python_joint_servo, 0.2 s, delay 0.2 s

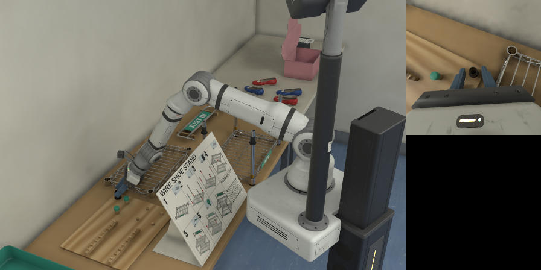R joints -25 68 82 110 20 46, 691 375 44, 38 53 -76, 81 -58 0, 38. Torso joints 592. Base. Camera -720 1080 1196, 67 -54 -51, -65 -76 -3
arm.servo_j([-0.439, 1.192, 1.427, 1.924, 0.347, 0.796])
arm.gripper.move(0.038)
torso.move(0.592)
base.move(0.000, 0.000, 0.000)

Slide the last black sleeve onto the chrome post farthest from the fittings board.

arm.servo_j([-0.443, 1.226, 1.395, 1.937, 0.345, 0.787])
